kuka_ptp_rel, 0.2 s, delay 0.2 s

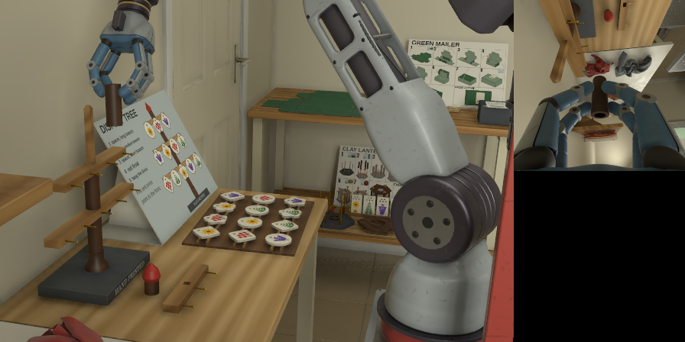R joints 23 31 68 29 96 158, 863 -114 374, -4 54 -84, -100 2 6, 10, tips 18 -15 145, 18 11 144, -18 19 146, -18 -19 146. Torso joints 385. Base. Camera 315 976 614, 25 -92 -30, -96 -27 2

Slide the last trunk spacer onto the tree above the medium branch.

PTP_REL {A1 -0.14, A2 4.54, A3 -10.75, A4 -0.39, A5 3.33, A6 1.86}
GRIP(9.9)
